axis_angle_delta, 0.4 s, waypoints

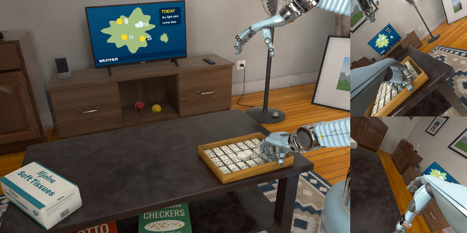R 566 -11 337, 0 0 -100, 100 0 0, 108, tips 16 23 126, 25 155 127, 7 155 127, -11 156 122, -28 156 103. L 386 225 34, 2 -2 -100, -72 70 -3, 1, tips 17 -78 124, 24 -95 127, 7 -95 127, -12 -93 122, -28 -94 106. Camera 218 1081 581, 51 -76 -41, -84 -54 -5

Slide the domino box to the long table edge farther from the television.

right position: 0.0 0.0 0.0; rotation: -0.40 -0.91 -0.15 0.1
left position: -1.0 0.1 0.0; rotation: 0.47 0.87 -0.15 0.6; gripper: 0.0; thumb: 0.1 -1.3 -0.4; index: -0.1 1.1 -0.4; middle: -0.1 0.6 -0.2; ring: 0.0 0.4 -0.2; little: 0.0 0.0 0.0
